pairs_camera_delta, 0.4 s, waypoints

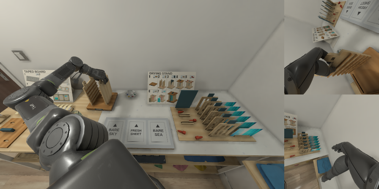R 495 -25 87, 0 75 67, 71 -47 52, 96, tips 15 -12 123, 21 106 124, 4 106 125, -13 107 122, -28 104 102. L -303 -98 752, 2 35 94, -100 -6 4, 4, tips 13 -36 125, 24 -55 125, 6 -55 126, -10 -43 56, -21 -39 53. Base. Head 46 42. Camera 669, 0 -75 -67

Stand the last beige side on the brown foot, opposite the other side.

R: position x=+0 y=+0 z=+0 rotation rx=-0.1 ry=+0.0 rz=+0.0 thumb thumb_x=+0 thumb_y=+0 thumb_z=+0 | L: position x=-1 y=+5 z=-1 rotation rx=-0.1 ry=+0.0 rz=+0.0 grip=-4 thumb thumb_x=+0 thumb_y=-15 thumb_z=-5 index index_x=-1 index_y=+5 index_z=-2 middle middle_x=-1 middle_y=+9 middle_z=-4 ring ring_x=+0 ring_y=+0 ring_z=+0 little little_x=+1 little_y=+0 little_z=+0 | base forward=+0 left=+0 turn_left=+0.0 | head pan=-0.1 tilt=+0.0
